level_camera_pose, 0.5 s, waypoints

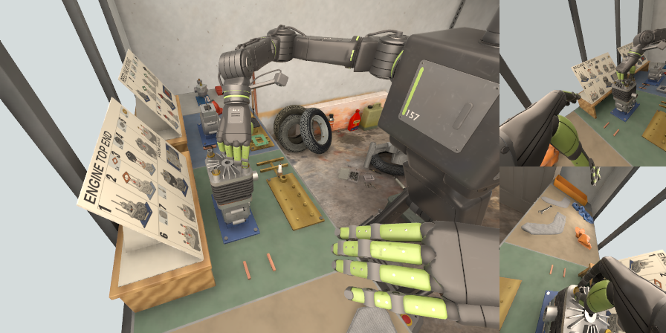R -28 366 449, 1 100 0, -7 0 -100, 0, tips 15 35 124, 17 57 125, 7 44 70, -10 40 62, -21 40 56. L 163 265 145, -19 86 47, 96 27 -10, 96, tips 7 30 114, 22 -117 119, 4 -118 124, -14 -119 117, -38 -123 85. Base. Camera 623, -3 65 76, 100 4 0
R493592362501600500493500400000t500500500i500500500m500500500r500500500l500500500 L541566286481586547596527490096t500500500i500500500m500500500r500500500l500500500 B500500500

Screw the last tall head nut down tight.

R493592362501600500451501413000t505529486i504473486m500500495r500500496l500501496 Lt501500500l500499500
